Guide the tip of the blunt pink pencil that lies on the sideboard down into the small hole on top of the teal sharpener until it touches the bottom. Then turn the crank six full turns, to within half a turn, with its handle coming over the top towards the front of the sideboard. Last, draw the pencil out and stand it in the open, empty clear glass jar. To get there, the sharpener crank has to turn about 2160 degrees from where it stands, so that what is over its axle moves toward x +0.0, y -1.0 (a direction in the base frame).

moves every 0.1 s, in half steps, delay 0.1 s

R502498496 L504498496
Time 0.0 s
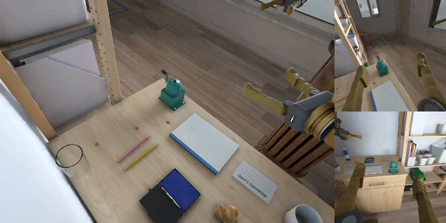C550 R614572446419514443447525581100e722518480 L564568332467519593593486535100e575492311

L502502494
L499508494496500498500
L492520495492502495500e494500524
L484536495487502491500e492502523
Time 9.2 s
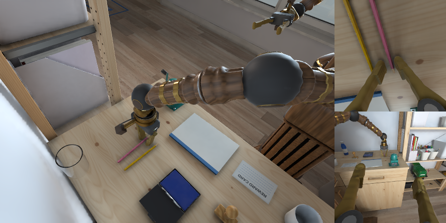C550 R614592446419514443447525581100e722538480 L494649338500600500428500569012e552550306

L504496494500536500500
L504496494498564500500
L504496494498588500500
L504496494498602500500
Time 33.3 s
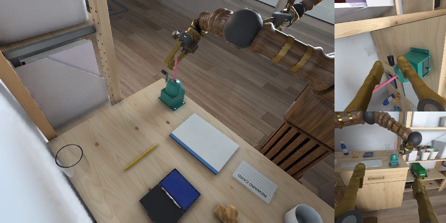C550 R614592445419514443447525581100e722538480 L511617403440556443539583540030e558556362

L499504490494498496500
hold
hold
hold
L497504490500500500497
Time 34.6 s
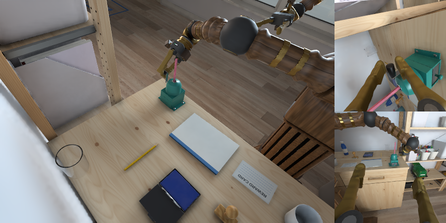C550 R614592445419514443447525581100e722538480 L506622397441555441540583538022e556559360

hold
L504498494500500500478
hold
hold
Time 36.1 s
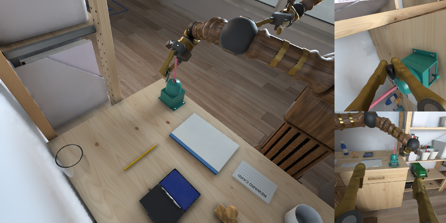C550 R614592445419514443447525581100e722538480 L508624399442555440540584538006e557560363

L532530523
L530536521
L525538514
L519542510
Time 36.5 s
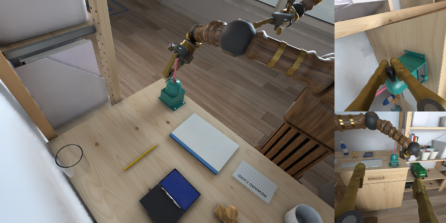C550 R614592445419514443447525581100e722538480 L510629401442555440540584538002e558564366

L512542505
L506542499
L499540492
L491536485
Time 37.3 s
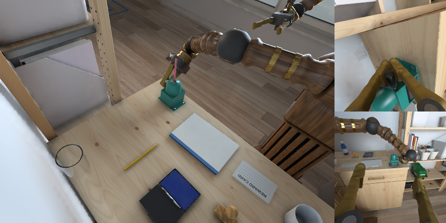C550 R614592445419514443447525581100e722538480 L507640398441556441541583538000e557569364

L476490470
L488490481
hold
hold
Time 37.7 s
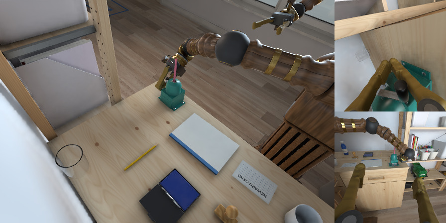C550 R614592445419514443447525581100e722538480 L503640395441556442541583538000e555568362

R502498494 L504498494
L504498494
hold
hold
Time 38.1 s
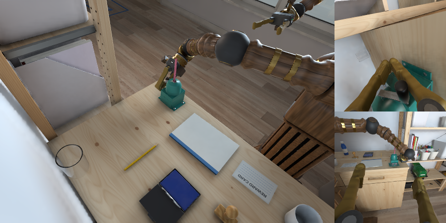C550 R614592445419514443447525581100e722538480 L503640395441556441541583538000e556569362

hold
L500496500
L493496507
L484494519
L478492526502498502500
L484482529507494509500
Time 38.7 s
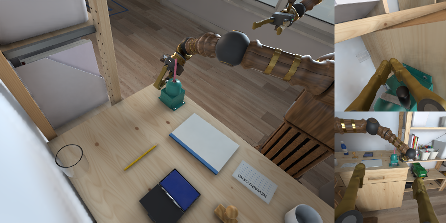C550 R614592445419514443447525581100e722538480 L500639398442556441541583538000e557570365

L492470527513488515500
L502458522520482522500
L510448521524478526510
L515444517526474530509
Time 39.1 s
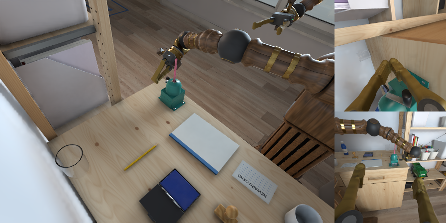C550 R614592445419514443447525581100e722538480 L499634403441555441528582549005e559570369

L517442515526472530517
L515444513527472532500
L515448511528472530526
L513452509527474532500
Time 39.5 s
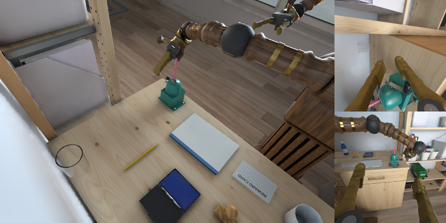C550 R614592445419514443447525581100e722538480 L501625406441554440505577564034e561566371

L513456509526472530514
L513458509526472530500
L515458509526472530516
L515456509525474532500
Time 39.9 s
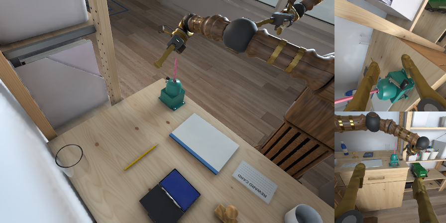C550 R614592445419514443447525581100e722538480 L502618409441553439481565574058e563564373

L515456507525472532514
L514460505527472532500
L516462503528472530511
L516466503526474530500
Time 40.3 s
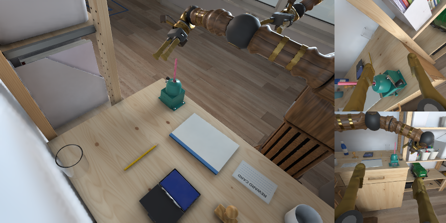C550 R614592445419514443447525581100e722538480 L503611412441551438459547578082e565562375

L514468503526474530511
L516470503526474530500
L516470501526474530508
L516470499526474530500
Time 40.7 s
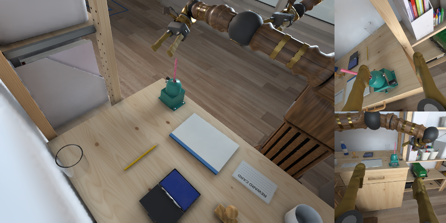C550 R614592445419514443447525581100e722538480 L504606414442551436440527576100e567561377

L516472499524474528500
L516478497520478524500
L517484493515484517500
L515492489509492511500
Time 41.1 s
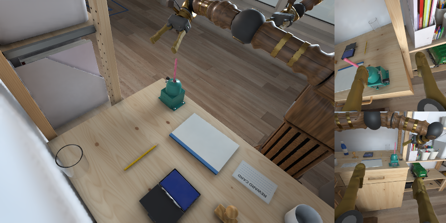C550 R615592445419514443447525581100e722538480 L505602416444550435428508569100e569561380

hold
L511498487
hold
hold
hold
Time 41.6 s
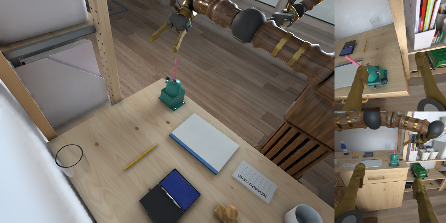C550 R615592445419514443447525581100e722538480 L505601416443550435426505568100e569561380

R502502498 L511504487
R502514498e472516504 L511516487e526552530
R502530498e472532504 L511532487e526568530
R502548498e472550504 L511550487500500500500e526584530
R502562498e471562506 L509562487e526594530
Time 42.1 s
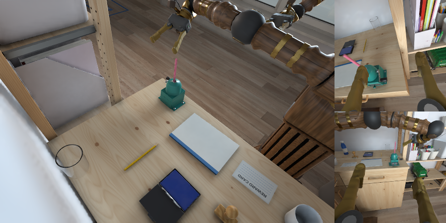C550 R615595445419514443447525581100e721542481 L505604416443550435427505568100e569565380

R502560498e471562506 L509562487e526594530
R502556498e472558504 L509556487e526590530
R502550498e474554502 L509550485e524586528
R502552498e474556502 L511552485e524586528
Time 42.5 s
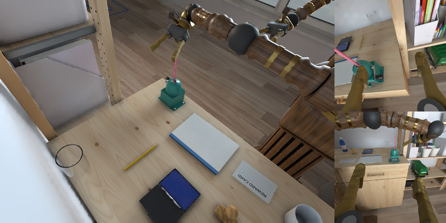C550 R615606445419514443447525581100e721552481 L505616416443550435427505568100e569574381

R502552498e476558502 L511552485e524588528
R502554498e476560502 L509556487e524590528
R502554498e476558502 L509554487e524590528
R502546498e478554500 L509546487e524586528
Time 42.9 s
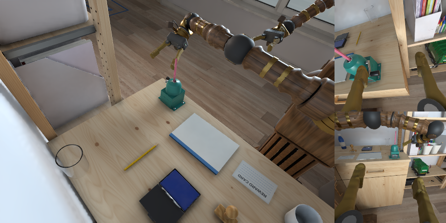C550 R615614445419514443447525581100e721561481 L505624416443550435427505568100e570584381

R502532498e478540498 L509532487e524574526
Re478524500
R502504496
hold
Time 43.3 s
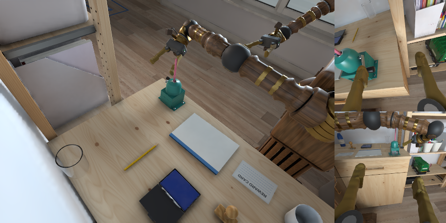C550 R615619445419514443447525581100e721565480 L505629416443550435427505568100e570589381

hold
hold
hold
L505510482500500502500
L502522478
